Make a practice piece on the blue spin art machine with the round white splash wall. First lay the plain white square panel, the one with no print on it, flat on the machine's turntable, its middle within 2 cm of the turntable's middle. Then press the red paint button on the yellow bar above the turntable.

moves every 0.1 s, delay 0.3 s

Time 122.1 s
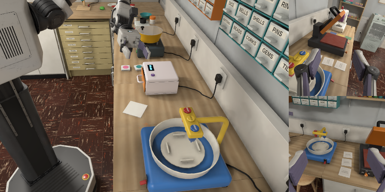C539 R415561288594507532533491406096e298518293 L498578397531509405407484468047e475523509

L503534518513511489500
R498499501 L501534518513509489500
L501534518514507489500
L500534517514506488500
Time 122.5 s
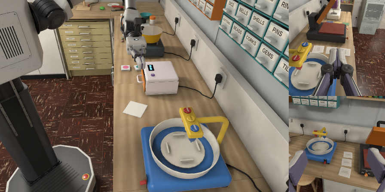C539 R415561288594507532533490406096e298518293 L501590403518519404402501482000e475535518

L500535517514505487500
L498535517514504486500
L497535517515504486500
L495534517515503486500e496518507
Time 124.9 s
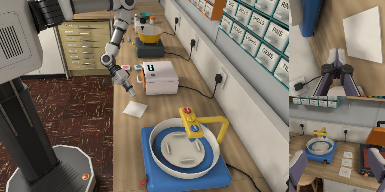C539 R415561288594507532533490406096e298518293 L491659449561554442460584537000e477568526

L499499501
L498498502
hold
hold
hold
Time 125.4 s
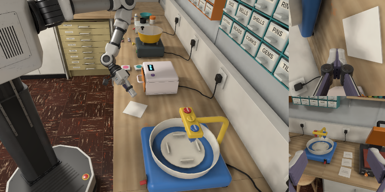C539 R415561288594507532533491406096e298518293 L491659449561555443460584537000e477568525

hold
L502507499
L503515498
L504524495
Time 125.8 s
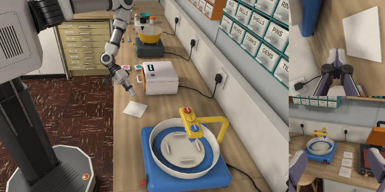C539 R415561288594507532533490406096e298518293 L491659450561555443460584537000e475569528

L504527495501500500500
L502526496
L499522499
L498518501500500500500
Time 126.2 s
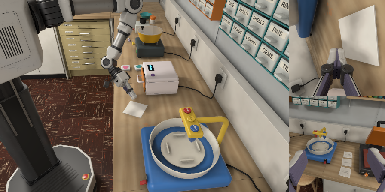C539 R415561288594507532533491406096e299518293 L492664449561554442460584537000e488568508

L498513500
L498508495500501500500
L496506489501504500500
L493506478501508501500
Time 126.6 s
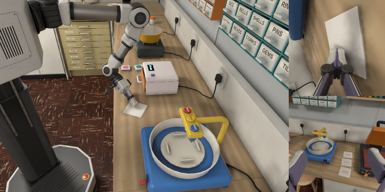C539 R415561288594507532533490406096e298519293 L493674448561555442460584537000e495575489

L490507468501511501500
L488507461501513502500
L487507459501514502500
L487507459501514502500
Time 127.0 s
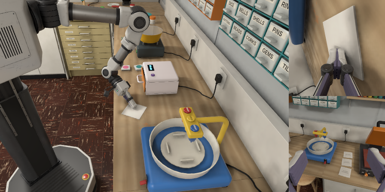C539 R414561288594507532533490406096e299518293 L491674444559553439463585539000e496577482

L487507460501514501500
L487507461501514501500
L487506460501514501500
L487506461502513501500
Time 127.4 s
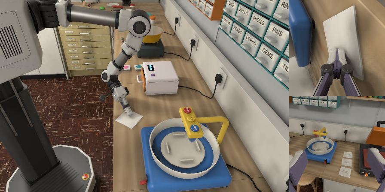C539 R414561288594507532533490406096e299518293 L486674429548553430470585544000e498577466

L487506462502513501500
L488506465501512501500
L490506470501511501500
L492505477501508501500
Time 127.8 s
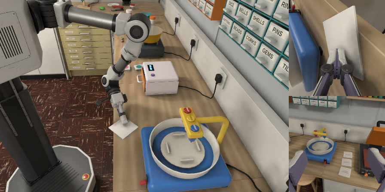C539 R414561288594507532533490406096e299518293 L481674414535553423479585549000e497576450

L495504485501506501500
L497496492
L497489496501501500500
L490487498500494500500
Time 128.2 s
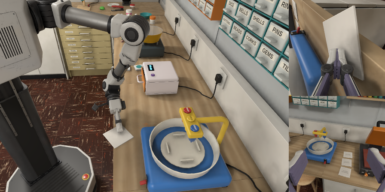C539 R414561288594507532533490406096e299518293 L477674403524554419485584552000e494573438

L481492501500488500500
L475496501500484500500
L474497500500483500500
L475497500500483499500
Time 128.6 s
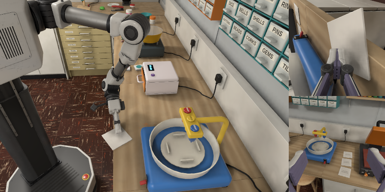C539 R415562288594507532533491406096e298519293 L476672400524555420484584552000e493570435

L476497501500483499540
L478497501499485499540
L482497501499487499540
L489498502
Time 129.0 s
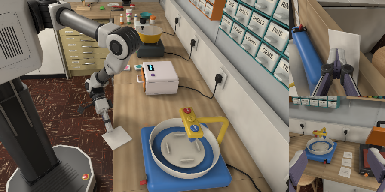C539 R415561288594507532533491406096e298518293 L466670400540555427473583548000e483577415

L495499502
hold
L501500501500499500500
hold
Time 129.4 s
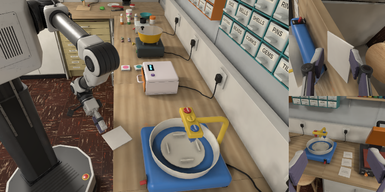C539 R414561288594507532533491406096e298518293 L459669400552555434466584543044e467583398

hold
hold
L501509503500501500500
L503518503500503500500
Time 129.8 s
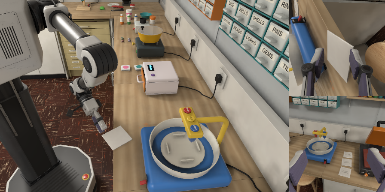C539 R415561288594507532533491406096e298518293 L459669400553555435465584542044e466582396

L506520499
L508515494
L508507490
L506502490
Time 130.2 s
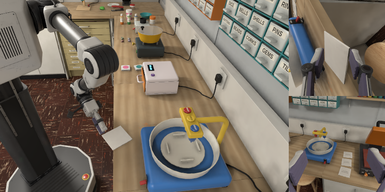C539 R414561288594507532533491406096e298518293 L459672400552555434466584543044e468585399

L504499494
hold
hold
L500500502499500500460
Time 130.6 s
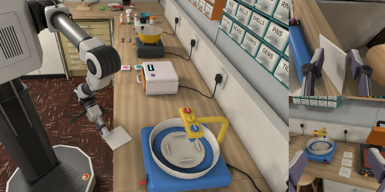C539 R415562288594507532533491406096e298519293 L462677396551555434467584543044e468585399

L500500502499500500460
L500499501500500500460
L500499501500500500474
hold
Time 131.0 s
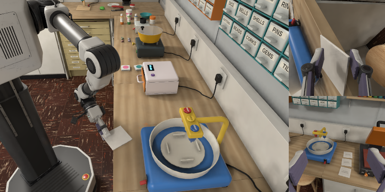C539 R415561288594507532533491406096e298518293 L463677396551555434467584543043e468585399

hold
L500501501
L501493500
L502482498
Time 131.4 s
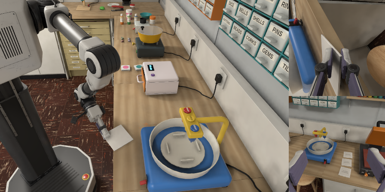C539 R414561288594507532533491406096e298518293 L463676396552553433467585542012e469585399

L504471495
L505463491502501500500
L501461479499503496500
L500460466496505491500
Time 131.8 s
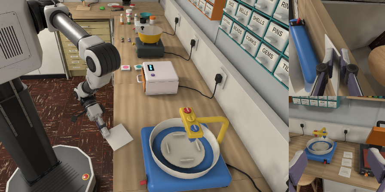C539 R415562288594507532533491406096e298518293 L463672395552553433468585541008e469582398

L508460465494503489500
L521457471494500490500
L532456481496497493500
L538458487498494496500
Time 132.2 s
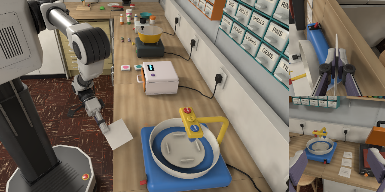C539 R415562288594507532533491406096e298519293 L464658387552549430473587541003e460566390

L544463489500491499500
L547470489501489502500
L550479487502487505500
L552489485502486507500
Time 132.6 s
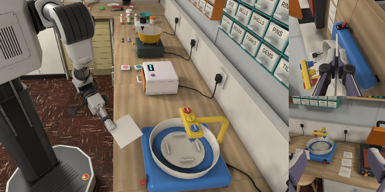C539 R415562288594507532533491406096e298518293 L476641377559540429482591536003e454547388

L553501483502485509500
L550510483501485510500
L539515485501487510500
L525515489501491508500
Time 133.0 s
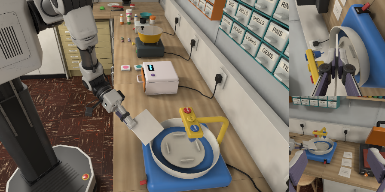C539 R414561288594507532533491406096e298519293 L495632371567544440471590534003e454531394

L511510494501495504500
hold
hold
L499500502
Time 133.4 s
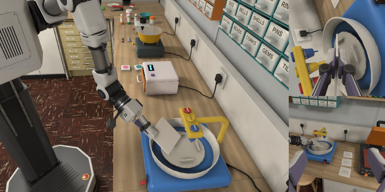C539 R415562288594507532533491406096e298518293 L512637364570553453455585528003e458531397

hold
hold
L500500502
L501501502
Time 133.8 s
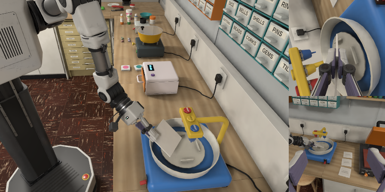C539 R414561288594507532533491406096e298519293 L513638363571554454454584528003e458532396

hold
hold
L500499502
hold
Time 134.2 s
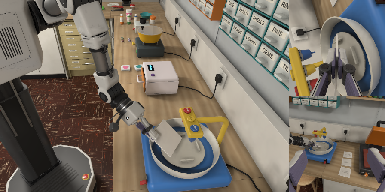C539 R415562288594507532533491406096e298519293 L513638364570554454453584528003e458532397

hold
L504500501500496500500
L509502500500492500500
L514505498500487500500
L517505497500483500500
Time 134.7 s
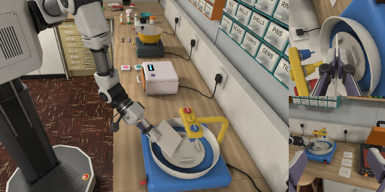C539 R415562288594507532533491406096e298519293 L513639364571554455453584528003e458532397

L518506497500482500500
L517506497500481500500
L518506497500481499500
L518506497500481500500
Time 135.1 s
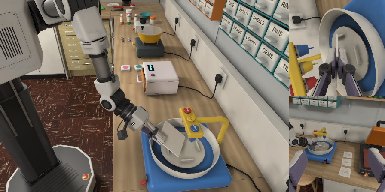C539 R415562288594507532533491406096e298519293 L519641362578555469449584519003e457536394

L519507497500482500500
L519507498500482500500
L519509499500484500500
L518509500500487500500
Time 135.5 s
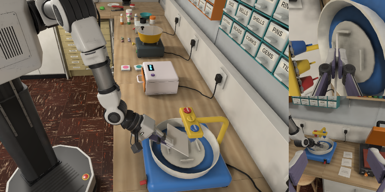C539 R415562288594507532533491406096e298519293 L527643360583555490446584505003e456542391

L515508501500493500500
L510506502500497499520
L505503503
hold
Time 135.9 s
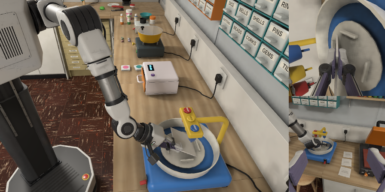C539 R415562288594507532533491406096e298519293 L535647359583555507445584494003e458552390

hold
L500500501499500502500
L499505501498500508500
L498510502498500515500
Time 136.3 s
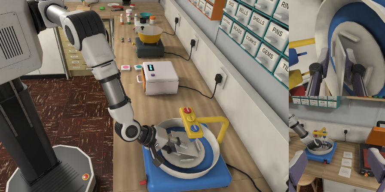C539 R415561288594507532533491406096e298519293 L537649360584554508446584494026e460556391

L495512502498500519500
L492510501497500520500
L490506500497501518500
L489503500497501516500
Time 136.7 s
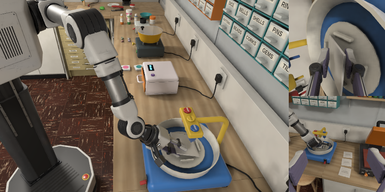C539 R415562288594507532533491406096e298519293 L536652359576565507435576492026e462555392

L489500500
L489498501499500504500
L491499501
hold
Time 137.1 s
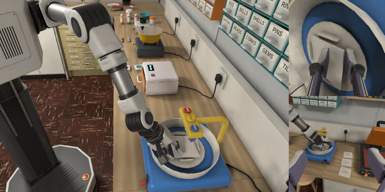C539 R415562288594507532533491406096e298519293 L533654359559581504420559490026e464551395

hold
hold
hold
hold
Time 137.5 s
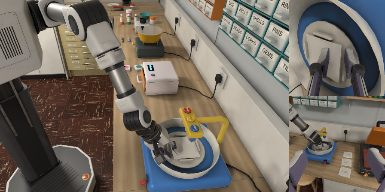C539 R414562288594507532533491406096e298519293 L530654358557582504419557490026e463550394

L499498502
hold
L499498502
hold
hold
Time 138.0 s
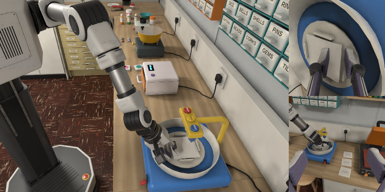C539 R415562288594507532533491406096e298519293 L530654359557582504419557490026e463550394

L497488504500501498500
L494474507501501496474
L491458511501502494500
L489450514502503493500
L490444517502504491500
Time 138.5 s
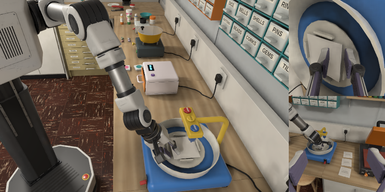C539 R415562288594507532533491406096e298519293 L530653359558581504419558491026e462548394

L494445519501504491500
L503446522501504490500
L512450525501504490500
L524458529501504489500
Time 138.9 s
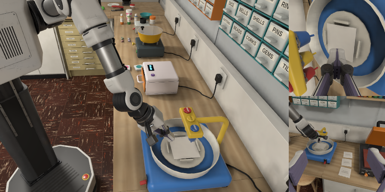C539 R414562288594507532533491406096e298519293 L526634363566575503425566495000e455530395

L532470531501504489500
L533487528501504491500
L528501521500503493500
L516511513
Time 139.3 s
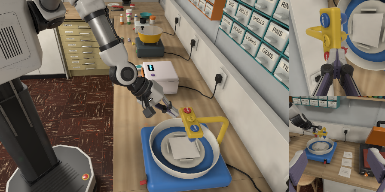C539 R414562288594507532533491406096e298518293 L530614372576565499435576500000e452515403

L505514505
L499514501
L499511501500500499500
L500509502
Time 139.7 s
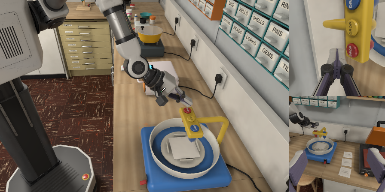C539 R415561288594507532533491406096e298519293 L541613380581558495442581503000e461516411

L500507503
hold
L500503502
hold
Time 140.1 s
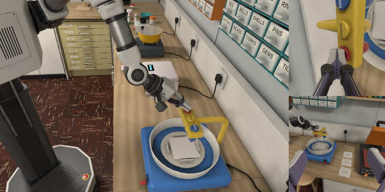C539 R414562288594507532533491406096e298519293 L541617380582557495443582503000e463520410

hold
L500496503
L500488503
L497478502
L491472502500500500540
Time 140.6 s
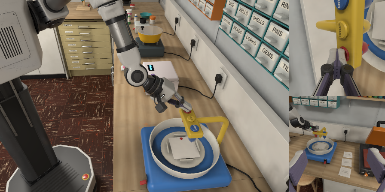C539 R414561288594507532533491406096e298518293 L541618380582557495443582503000e464520409

L478472503500500500540
L468477503500500500540
L465483503500500500540
L470488503500499500540
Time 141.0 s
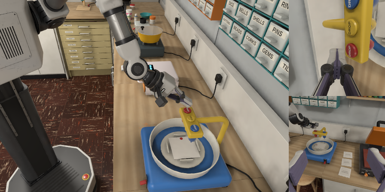C539 R415562288594507532533491406096e298519293 L540611380582557495443582503000e460514411

L482493503500499500540
L493498502500500501531
L500501502500500501500
hold
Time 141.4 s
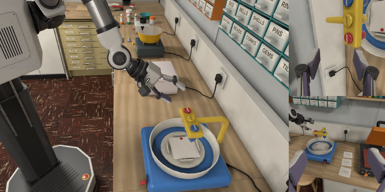C539 R414561288594507532533491406096e298519293 L527603381582557495443582503065e447506408

hold
hold
hold
L499499502
